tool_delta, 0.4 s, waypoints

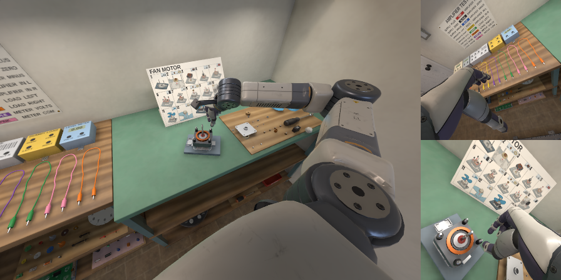R 2 403 492, -2 100 4, -35 -5 93, 9, tips 15 30 124, 15 64 125, 7 43 74, -10 42 64, -22 39 59. L -518 226 -49, 0 100 0, 59 0 -81, 96, tips 15 12 123, 21 -106 124, 4 -106 125, -13 -107 122, -28 -104 102. Base. Camera 530, 0 73 69, 100 0 0

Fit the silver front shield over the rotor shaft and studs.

R500500500500500500531t500475502i502526502m498514534r500498501l501500501 B500500500
